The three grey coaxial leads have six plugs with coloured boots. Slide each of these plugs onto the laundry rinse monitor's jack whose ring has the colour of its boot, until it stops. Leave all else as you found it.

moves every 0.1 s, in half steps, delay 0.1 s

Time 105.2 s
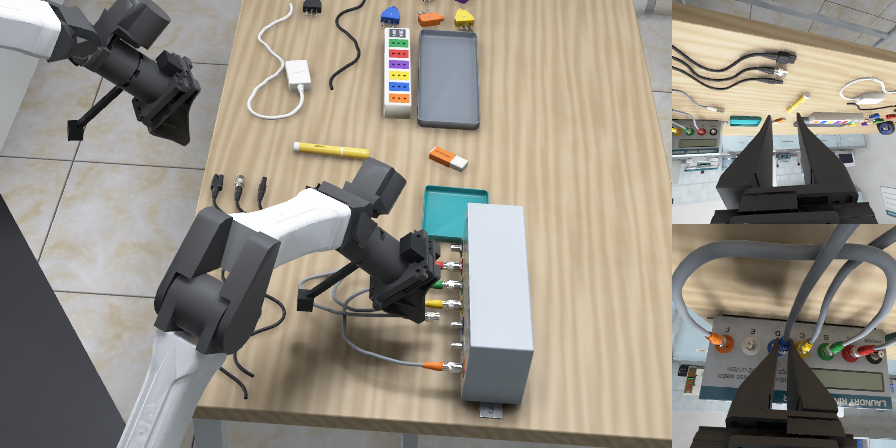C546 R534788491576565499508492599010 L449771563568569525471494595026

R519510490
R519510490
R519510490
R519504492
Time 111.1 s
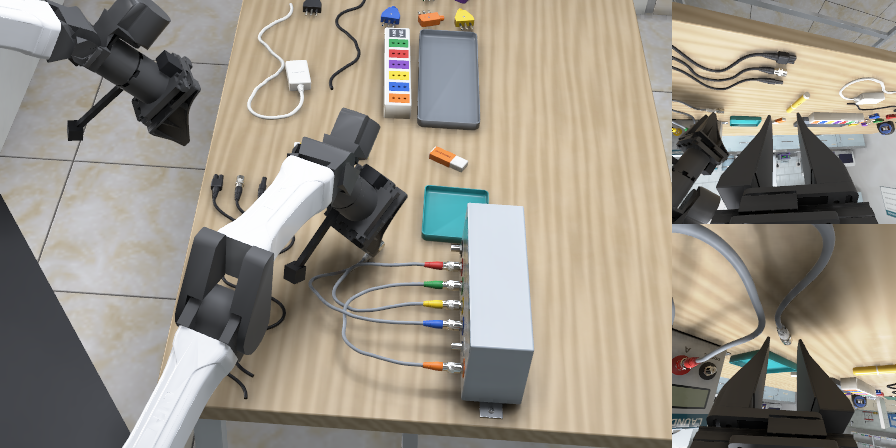C546 R517792532546577544434497575029 L449771563568569525471494595026

R500518487489500510500
R496520484490500512500
R487532471488498515500
R480544463485498519500
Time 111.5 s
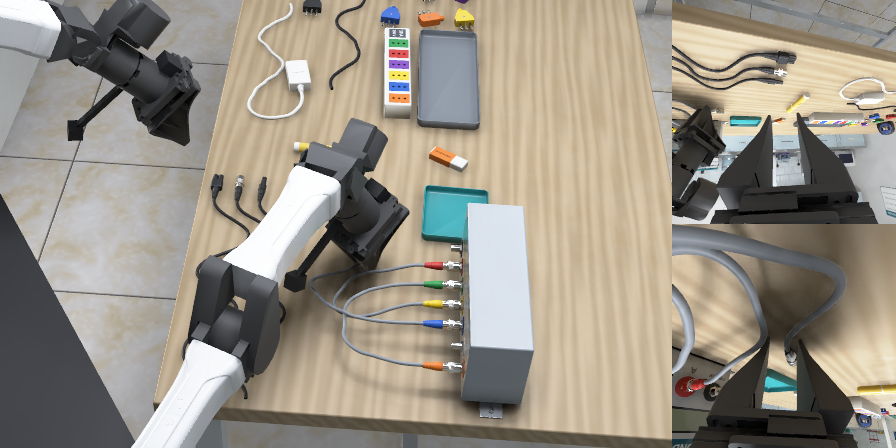C546 R518792531543580543434495575029 L449771563568569525471494595026

R480556467483498516500
R480572467
R480582466476498515500
hold
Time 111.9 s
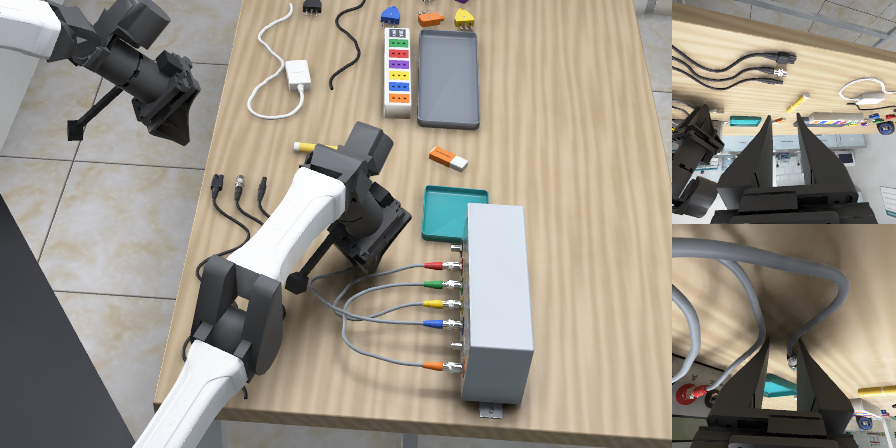C546 R518788532543577547433492574029 L449771563568569525471494595026

hold
hold
R486550473484500508500
R496504493496500502500
